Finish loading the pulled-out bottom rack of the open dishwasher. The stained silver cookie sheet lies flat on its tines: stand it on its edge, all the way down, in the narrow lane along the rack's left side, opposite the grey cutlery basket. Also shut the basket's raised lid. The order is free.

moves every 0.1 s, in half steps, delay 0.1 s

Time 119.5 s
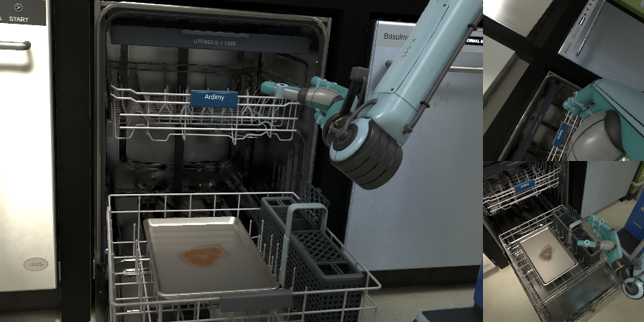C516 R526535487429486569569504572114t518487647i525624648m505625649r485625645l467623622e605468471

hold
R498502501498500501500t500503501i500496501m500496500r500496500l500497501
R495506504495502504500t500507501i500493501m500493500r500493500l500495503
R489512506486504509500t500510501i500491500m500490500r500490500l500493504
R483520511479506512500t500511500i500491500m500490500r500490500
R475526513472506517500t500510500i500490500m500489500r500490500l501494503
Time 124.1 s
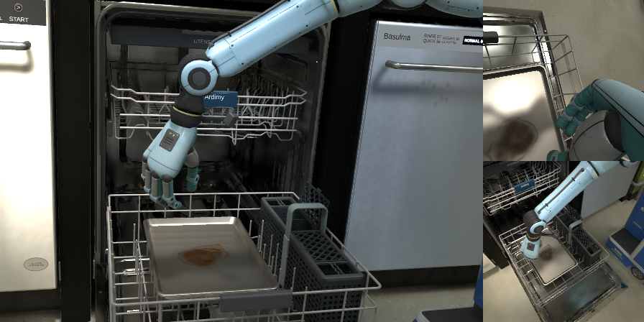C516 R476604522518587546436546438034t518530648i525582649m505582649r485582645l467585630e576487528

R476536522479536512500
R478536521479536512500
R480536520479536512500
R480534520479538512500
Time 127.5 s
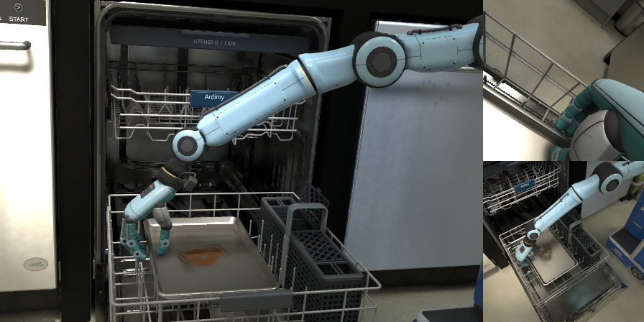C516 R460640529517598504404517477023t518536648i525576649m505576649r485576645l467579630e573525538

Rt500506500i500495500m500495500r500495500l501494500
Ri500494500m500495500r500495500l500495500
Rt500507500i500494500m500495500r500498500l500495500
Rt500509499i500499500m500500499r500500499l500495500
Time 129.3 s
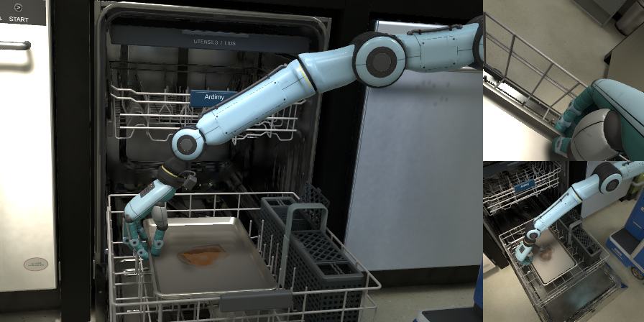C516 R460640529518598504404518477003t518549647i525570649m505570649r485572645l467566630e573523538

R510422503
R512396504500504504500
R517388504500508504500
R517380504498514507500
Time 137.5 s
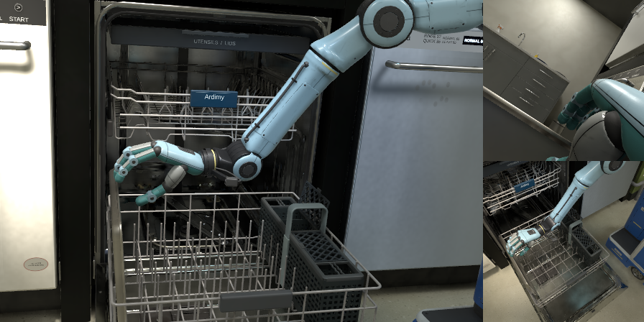C516 R451601526426563475440422482056t518519648i525593649m505593650r485594645l467596630e577503546

R609458530502514495500l500505500
R612462537502516493500
R612474548502516493500
R610484560500516494500
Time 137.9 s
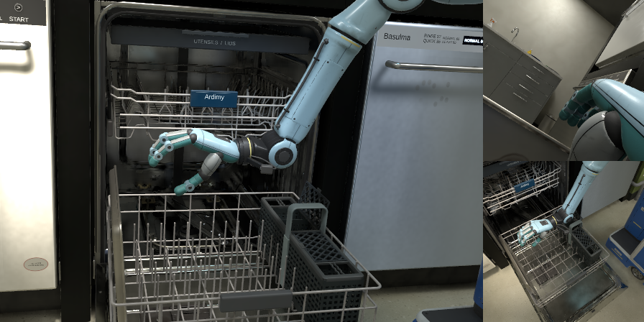C516 R473593533426565483436424487069t518512648i525599649m505599649r485600645l467603630e585481548

R607494569500516494500
R604498574500516494500
R603500577500518494500
R603502577502518493500
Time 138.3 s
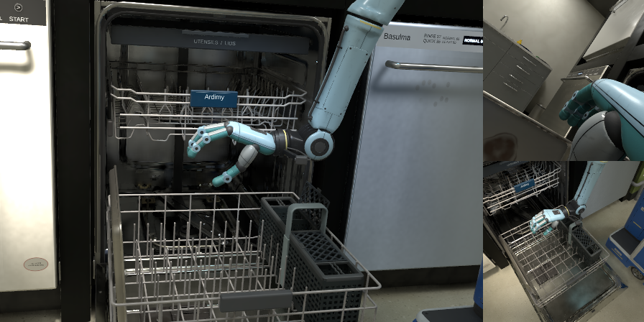C516 R492592546427567490433426494069t518512648i525599649m505599649r485600645l467603630e591472554

R603500577502518493500
R603500577502516493500
R603500577500516494500
R604500579500518494500
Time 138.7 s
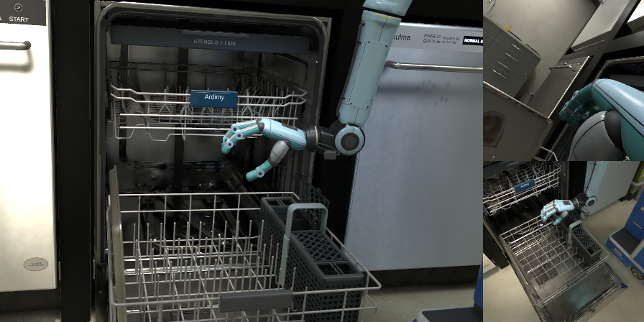C516 R512592560429570499430429501069t518512648i525599649m505599649r485600645l467603630e597466561

R604502579500518494500e527476550
R604502574502518493500
R603504571502518493500
R604506562500518494500
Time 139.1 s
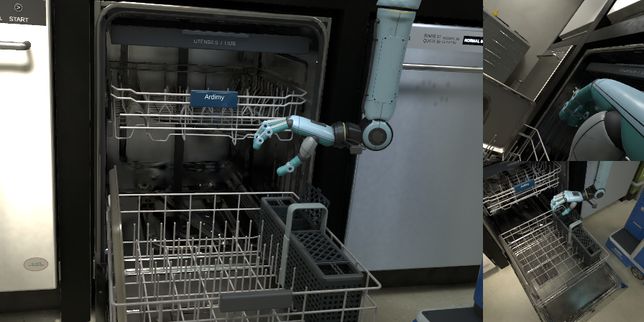C516 R528592573431572505428431508069t518512648i525599649m505599649r485600645l467603630e601463568

R602512550500518494500
R601518537500516494500
R593524527502516493500
R585532522500514496500
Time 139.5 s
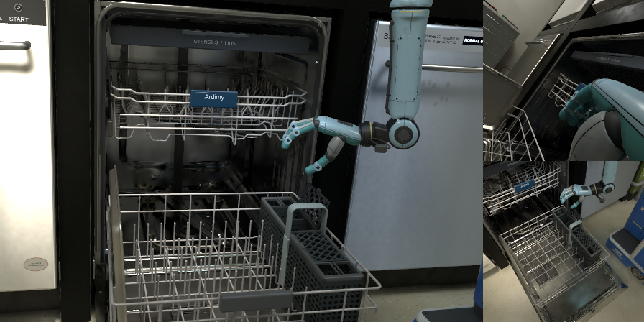C516 R547593582435575513427434516069t518512648i525599649m505599649r485600645l467603630e607462575

R558542513501512497500
R531556508501508497500
R507564502
R496564500
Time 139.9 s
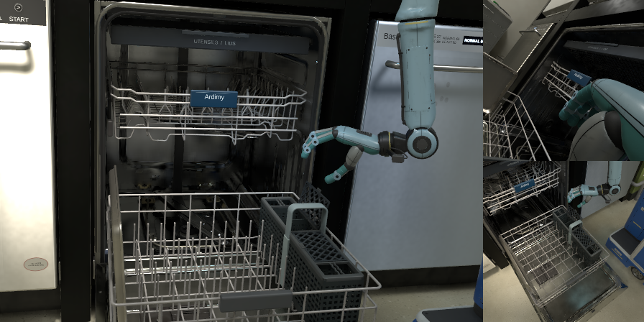C516 R559602586438576518427436521069t518512648i525599649m505599649r485600645l467603630e606472579

R493552498
R495536498
R497518499
hold
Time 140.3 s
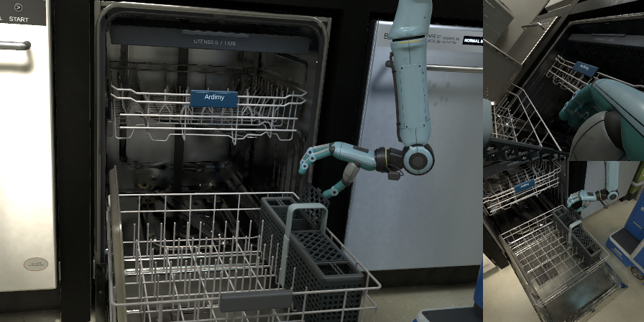C516 R558611585438576518427436521069t518512648i525599649m505599649r485600645l467603630e603480579

hold
R500500500
hold
R497500499
R490500497
R481498494
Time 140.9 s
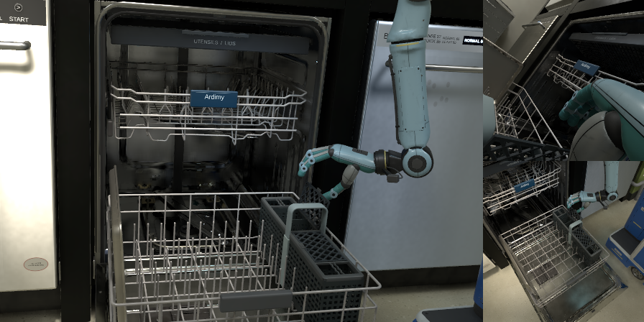C516 R558612585438577518427436521069t518512648i525599649m505599649r485600645l467603630e603480578

R465496492
R451492488
R441494486
R441500484
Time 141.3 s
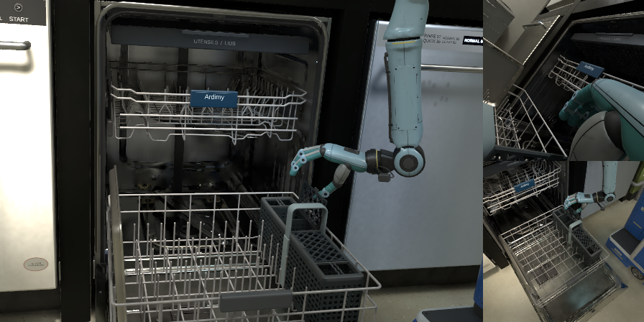C516 R551611584438577518427436521070t518512648i525599649m505599649r485600645l467603630e601479575

R441510484
R443520485
R448530487
R455538489
